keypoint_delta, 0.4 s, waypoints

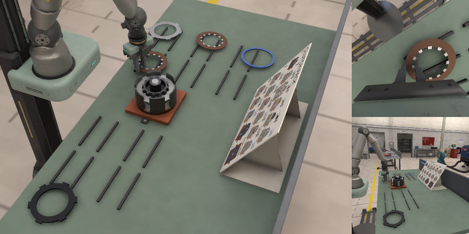R -155 1147 1363, 0 100 0, 75 0 66, 22. Base. Camera 1178, -1 73 69, 100 1 0

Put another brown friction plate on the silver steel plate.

R513398410487498514489501483
